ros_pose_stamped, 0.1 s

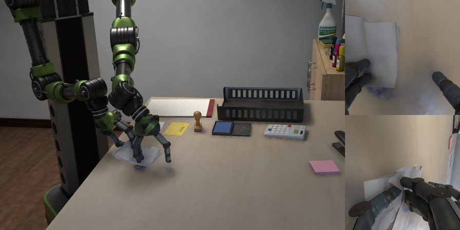R 612 -61 40, 65 46 -60, 46 39 80, 0, tips 0 -9 146, 12 5 147, -12 5 148. L 737 -46 25, 12 7 -99, 85 50 14, 93, tips 0 55 146, 12 -56 146, -12 -54 146. Camera 1964 -700 714, -80 48 -36, 53 84 -6
right_pose: {position: {x: 0.6124, y: -0.0615, z: 0.0397}, orientation: {x: 0.391, y: 0.804, z: 0.392, w: 0.216}}
right_gripper: {position: 0.0000}
right_thumb: {thumb_x: 0.0000, thumb_y: -0.0086, thumb_z: 0.1462}
right_index: {index_x: 0.0115, index_y: 0.0048, index_z: 0.1467}
right_middle: {middle_x: -0.0115, middle_y: 0.0048, middle_z: 0.1479}
left_pose: {position: {x: 0.7370, y: -0.0460, z: 0.0253}, orientation: {x: 0.494, y: 0.867, z: 0.062, w: 0.035}}
left_gripper: {position: 0.0928}
left_thumb: {thumb_x: 0.0000, thumb_y: 0.0548, thumb_z: 0.1456}
left_index: {index_x: 0.0115, index_y: -0.0560, index_z: 0.1463}
left_middle: {middle_x: -0.0115, middle_y: -0.0542, middle_z: 0.1465}

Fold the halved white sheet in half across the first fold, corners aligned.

right_pose: {position: {x: 0.6063, y: -0.0665, z: 0.0365}, orientation: {x: 0.384, y: 0.817, z: 0.380, w: 0.202}}
right_thumb: {thumb_x: 0.0000, thumb_y: 0.0075, thumb_z: 0.1384}
right_index: {index_x: 0.0115, index_y: -0.0050, index_z: 0.1421}
right_middle: {middle_x: -0.0115, middle_y: -0.0080, middle_z: 0.1415}
left_pose: {position: {x: 0.7366, y: -0.0453, z: 0.0231}, orientation: {x: 0.492, y: 0.867, z: 0.066, w: 0.038}}
left_gripper: {position: 0.0918}
left_thumb: {thumb_x: 0.0000, thumb_y: 0.0547, thumb_z: 0.1455}
left_index: {index_x: 0.0115, index_y: -0.0540, index_z: 0.1473}
left_middle: {middle_x: -0.0115, middle_y: -0.0523, middle_z: 0.1469}
